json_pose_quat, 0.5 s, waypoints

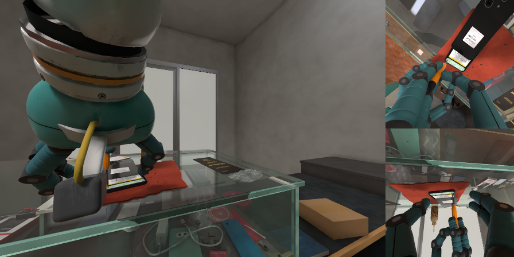R 412 6 47, 72 9 -69, -12 99 1, 75, tips 0 -46 146, 12 45 147, -12 45 146. L 464 5 93, -4 8 -100, 64 -76 -8, 0, tips 0 -8 136, 12 -22 155, -12 -16 156. Base. Head -22 0. Camera 191 -34 112, 92 -38 0, -38 -92 0
{"right": {"position": [0.412, 0.006, 0.047], "rotation": [0.391, -0.052, 0.919, 0.026], "gripper": 0.075, "thumb": [0.000, -0.046, 0.146], "index": [0.012, 0.045, 0.147], "middle": [-0.012, 0.045, 0.146]}, "left": {"position": [0.464, 0.005, 0.093], "rotation": [0.042, -0.939, -0.343, 0.006], "gripper": 0.000, "thumb": [0.000, -0.008, 0.136], "index": [0.012, -0.022, 0.155], "middle": [-0.012, -0.016, 0.156]}, "base": [0.000, 0.000, 0.000], "head": [-0.391, 0.001]}

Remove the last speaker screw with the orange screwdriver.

{"right": {"gripper": 0.074, "index": [0.012, 0.045, 0.146]}, "left": {"position": [0.468, 0.017, 0.092], "rotation": [0.036, -0.666, -0.745, 0.020], "thumb": [0.000, -0.009, 0.136], "index": [0.012, -0.018, 0.154], "middle": [-0.012, -0.014, 0.155]}}
